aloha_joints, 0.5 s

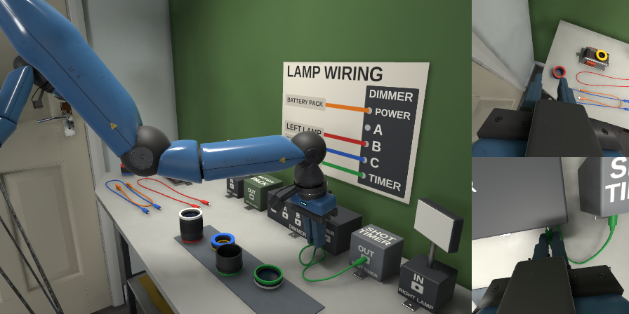R joints 48 27 68 5 -85 -28, 463 -613 45, 17 -7 -98, -35 -94 0, 11. L joints 29 0 137 28 -98 -26, 483 317 276, 70 -14 -70, -20 -98 0, 30. Torso joints 721. Base. Camera -183 -865 448, 77 57 -29, 59 -81 -2
[0.498, 0.003, 2.397, 0.485, -1.716, -0.453, 0.32, 0.838, 0.464, 1.185, 0.085, -1.482, -0.486, 0.11, 0.721, 0.000, 0.000, 0.000]

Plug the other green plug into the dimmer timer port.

[0.495, 0.004, 2.395, 0.483, -1.715, -0.453, 0.32, 0.826, 0.498, 1.123, 0.084, -1.449, -0.477, 0.00, 0.721, 0.000, 0.000, 0.000]
